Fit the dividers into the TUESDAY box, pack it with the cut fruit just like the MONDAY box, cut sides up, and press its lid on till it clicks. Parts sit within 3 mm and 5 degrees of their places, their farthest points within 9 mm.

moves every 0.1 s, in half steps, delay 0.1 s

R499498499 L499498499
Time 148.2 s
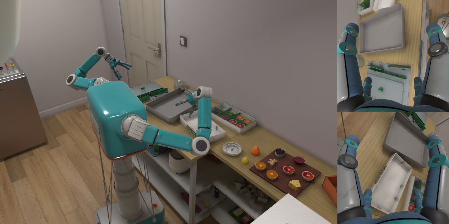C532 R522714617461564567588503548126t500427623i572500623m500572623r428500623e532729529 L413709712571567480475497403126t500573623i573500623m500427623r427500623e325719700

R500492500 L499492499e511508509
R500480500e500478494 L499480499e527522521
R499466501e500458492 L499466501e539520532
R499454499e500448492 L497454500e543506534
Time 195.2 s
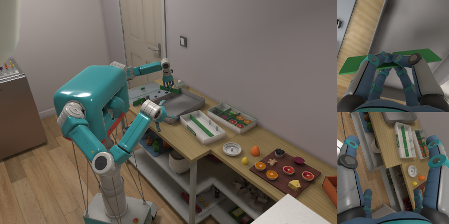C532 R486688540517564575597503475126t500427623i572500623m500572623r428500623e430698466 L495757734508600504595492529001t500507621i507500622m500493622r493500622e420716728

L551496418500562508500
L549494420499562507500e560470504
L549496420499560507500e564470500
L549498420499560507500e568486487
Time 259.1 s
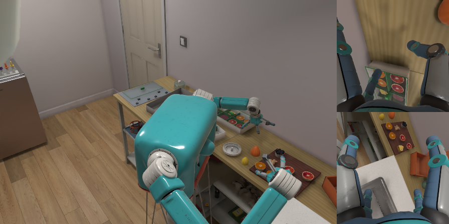C532 R594688435526564573593503464126t500427623i572500623m500572623r428500623e530698367 L636761604532593520476528407066t500540623i595500610m500460623r404500608e555720626

L550502410508556513500
L549502409505556514500
L545502411503556512500
L542502414502554511500
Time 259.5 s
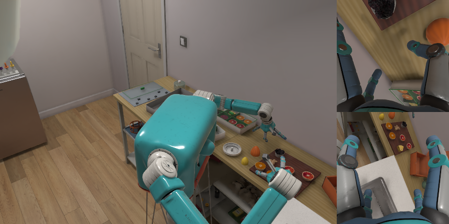C532 R594688435526564573593503464126t500427623i572500623m500572623r428500623e530698367 L646762583530595512437529428066t500540623i595500610m500460623r404500608e572719620

L535502426503546510500
L526502445502534507500
L514500468500520503500
L504498488
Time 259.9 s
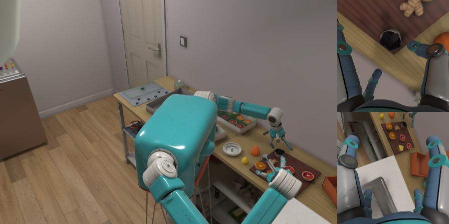C532 R595688434526564573593503464126t500427623i572500623m500572623r428500623e530698367 L653763570528596506419526448066t500540623i595500610m500460623r404500608e581719613

hold
hold
hold
hold
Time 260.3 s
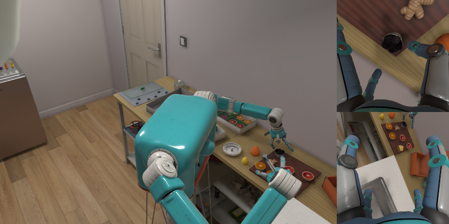C532 R594688435526564573593503464126t500427623i572500623m500572623r428500623e530698367 L653763570528596505419526448066t500540623i595500610m500460623r404500608e581719613

hold
hold
hold
L506508502500500510500
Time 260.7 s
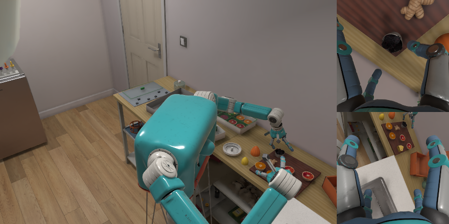C532 R594688435526564573593503464126t500427623i572500623m500572623r428500623e530698367 L653763570528596505419526448066t500540623i595500610m500460623r404500608e581719613

L515522504500500520500
L520530503500500527500
L520534503500500530500
L518534503501500526500
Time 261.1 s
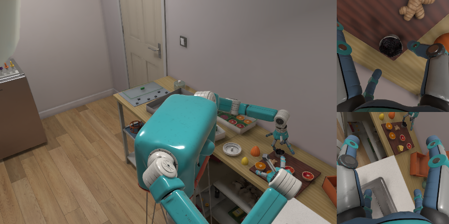C532 R594688435526564573593503464126t500427623i572500623m500572623r428500623e530698367 L656768571512599505415513449066t500540623i595500610m500460623r404500608e587719608

L513536502502498521500
L508534503
L502530501500500503500
L498524503
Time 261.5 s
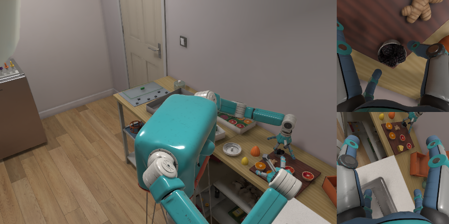C532 R595688435526564573593503464126t500427623i572500623m500572623r428500623e530698367 L658777571499600506414503448066t500540623i595500610m500460623r404500608e593721600

L498520503
L499512502500500500500
hold
hold
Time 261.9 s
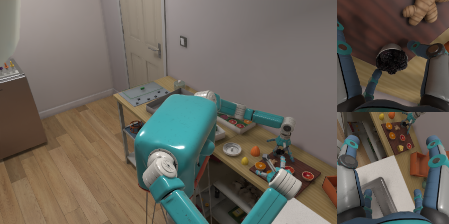C532 R594688435526564573593503464126t500427623i572500623m500572623r428500623e530698367 L658781571499600506414503448066t500540623i595500610m500460623r404500608e593722599

Lt500496500m500504500
Lt500495500m500505500
Lt500495500m500505500
Lt500495500m500505500
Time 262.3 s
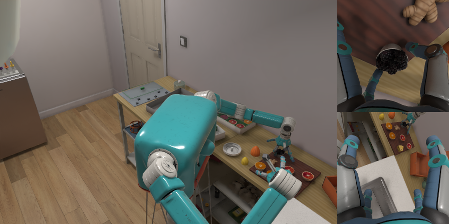C532 R594688435526564573593503464126t500427623i572500623m500572623r428500623e530698367 L658780571499600506414503448058t500535623i595500610m500464623r404500608e593722599

Lt500495500m500505500
Lt500495500m500505500
Lt500495500m500505500
Lt500498499i501500499m500504499
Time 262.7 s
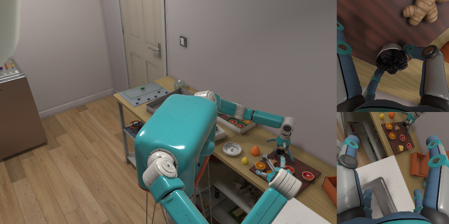C532 R594688435526564573593503464126t500427623i572500623m500572623r428500623e530698367 L658780571499600506414503448050t500531623i595500610m500468624r404500608e593722599

Lt500497499i499500501m500506498r501500502
Lt500496499i498500502m500508498r502500502
Lt500495499i497500502m500507498r504500503
Lr505500504
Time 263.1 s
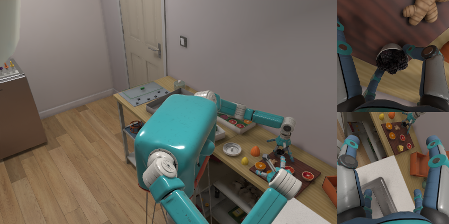C532 R594688435526564573593503464126t500427623i572500623m500572623r428500623e530698367 L658780571499600506414503448048t500531623i593500611m500469623r405500610e593722599

Li498500501r505500504
L500494500i496500503
L500474500i496500503r504500503
L499448502
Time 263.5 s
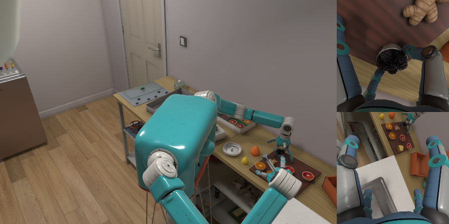C532 R595688435526564573593503464126t500427623i572500623m500572623r428500623e530698367 L658779571499600506414503448047t500530623i589500614m500469623r411500614e593721600

L496430502498498499500
L491424506500494497500
L478430523502478494500e486476539
L462442544502460491500
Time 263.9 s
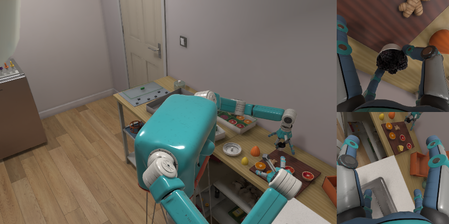C532 R595688434526564573593503464126t500427623i572500623m500572623r428500623e530698367 L656764574501600507419505442047t500530623i587500615m500470623r413500615e592716606

L451462558500446487500
L445480564499442484500
L441488566499440484500
L442490564498440486500
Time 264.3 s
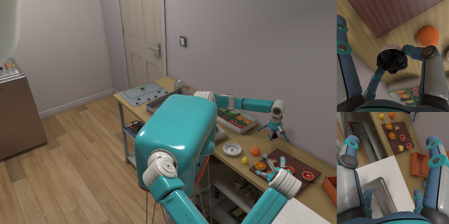C532 R594688435526564573593503464126t500427623i572500623m500572623r428500623e530699368 L645759587508599508451511414047t500530623i587500616m500470623r413500615e578716618

L440492563495438486500
L436494562494438488500
L427494560493438490500e413492539
L422496557490438493500e411488535
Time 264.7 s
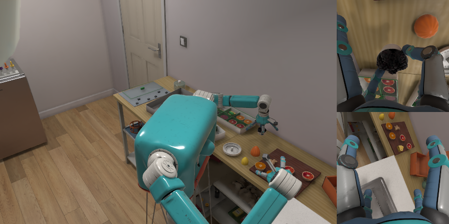C532 R594688435526564573593503464126t500427623i572500623m500572623r428500623e530699367 L631758601512599508496508400046t500530623i587500616m500470623r413500615e559717627

L418498553491438496500
L413500549488440499500
L407500547489440502500e403494512
L404502545489440504500e403486509
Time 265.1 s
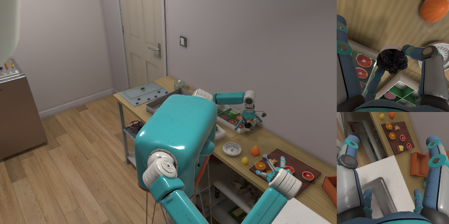C532 R594688435526564573593503464126t500427623i572500623m500572623r428500623e530698367 L612758613510599504541500409046t500530623i587500616m500470623r413500615e538717630

L400504540488440506500e404500495
L397506537488440509500e408510483
L397506537489440512500e411508478
L397506537490442513500e415504473
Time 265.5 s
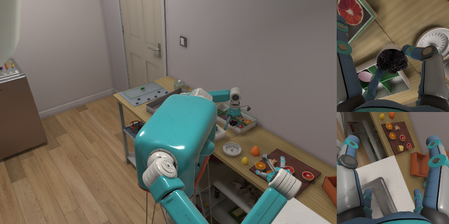C532 R594688435526564573593503464126t500427623i572500623m500572623r428500623e530699368 L593759620504600500574497432046t500530623i587500616m500470623r413500615e523717629

L402514537493444512500e420504470
L413522532494450511500e433504470
L443530520497468508500
L474532508498486503500
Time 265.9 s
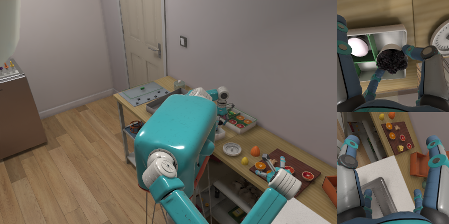C532 R594688435526564573593503464126t500427623i572500623m500572623r428500623e530699367 L572764628497600494595501468046t500530623i587500616m500470623r413500615e503719621

L493522502499496502500m500504500r501500501
hold
hold
hold
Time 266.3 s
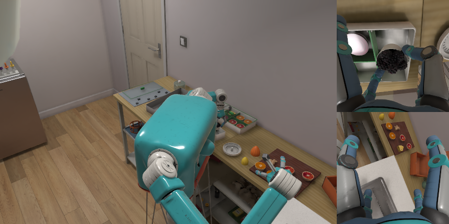C532 R594688435526564573593503464126t500427623i572500623m500572623r428500623e530698367 L571768628496600493595501470047t500529623i587500616m500469624r413500616e503720620

hold
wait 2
L501496498
hold
L500498500
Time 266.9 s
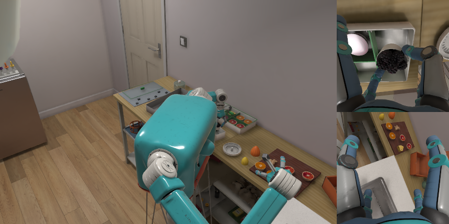C532 R594688435526564573593503464126t500427623i572500623m500572623r428500623e530698367 L572767628496600493595502469047t500529623i587500616m500469624r413500616e503720620

hold
Lm500505498
L500506500
L498522499503500500500
L498536499
L498542499502502501500
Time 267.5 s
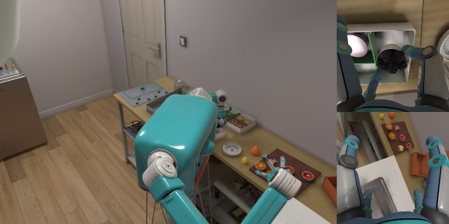C532 R594688435526564573593503464126t500427623i572500623m500572623r428500623e530698367 L572771628496600494595502469046t500529623i587500616m500470623r413500616e503721619

L500542500
L500538500
L499530502
L499520502
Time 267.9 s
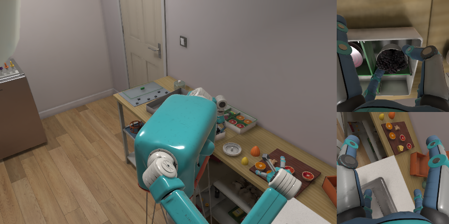C532 R594688435526564573593503464126t500427623i572500623m500572623r428500623e530698367 L572780628496600494595502468046t500529623i587500616m500470623r413500616e504724617

L498512499
hold
hold
hold
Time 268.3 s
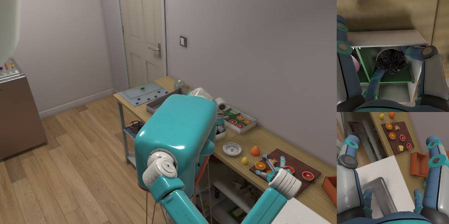C532 R594688435526564573593503464126t500427623i572500623m500572623r428500623e530698367 L572783628496600494595502469046t500529623i587500616m500470623r413500616e503725616

Lt500498499m500502499
Lt500499500m500501500
Lt500502500m500499500
Lt500503500m500497500
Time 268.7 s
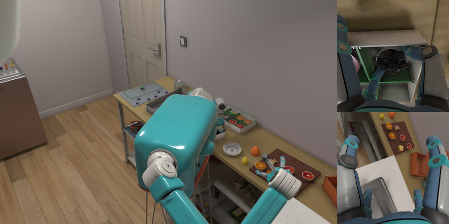C532 R594688435526564573593503464126t500427623i572500623m500572623r428500623e530698367 L572783628496600494595502469048t500530623i587500616m500469623r413500616e503725616

Lt500504500m500496500
hold
Li501500500m500499500r499500500
Lt500501500i505500497r495500496
Li506500495r493500495
L500494500r493500494
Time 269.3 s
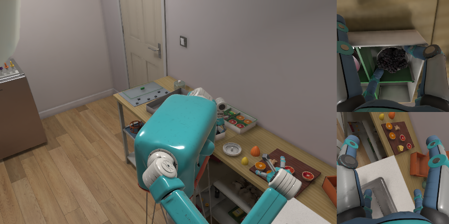C532 R594688435526564573593503464126t500427623i572500623m500572623r428500623e530698367 L572783628496600494595502469055t500534623i590500614m500466623r411500615e503725616

L500486500i503500497r495500496
L500478500i506500494r497500497
L500466500r498500498
L500452500
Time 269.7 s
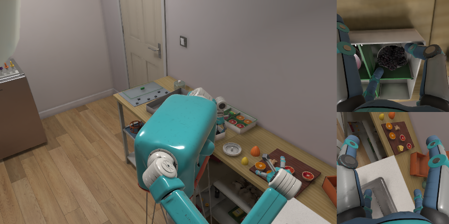C532 R594688435526564573593503464126t500427623i572500623m500572623r428500623e530698367 L572780628496600495595502468056t500535623i591500613m500466623r405500610e503724617

L504438498501504498500t500498500i504500496m500502500
L513430492502512497500t500496499i502500498m500506499r502500502e505472524
L530440483503526492500t500499500i504500497m500502500r499500500
L552464471506542489500t500496499i502500498m500506499r502500502
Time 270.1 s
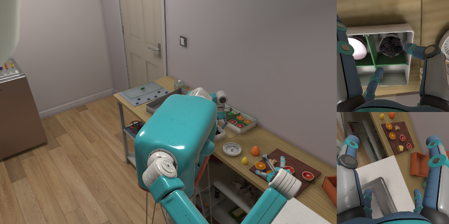C532 R594688435526564573593503464126t500427623i572500623m500572623r428500623e530698367 L573768627497600496594501465052t500533623i592500612m500467623r405500609e504720620

L565484464510554487500t500498500i504500496m500501500r499500499
L569492462512558487500t500497499i503500498m500505499r501500500
L569494462512558487500t500501500i504500496m500499500r498500498
L568494463514558488500t500500501i503500497r497500497
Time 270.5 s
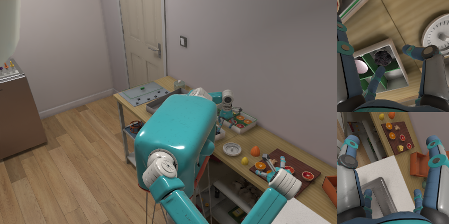C532 R594688435526564573593503464126t500427623i572500623m500572623r428500623e530698367 L588763619507600503571497429044t500530622i594500611m500472622r407500611e515718626

L566494462516558489500i502500498m500498501r498500498
L567494460517558490500
L566494459519558492500
L562494457518558493500r496500496e567480518
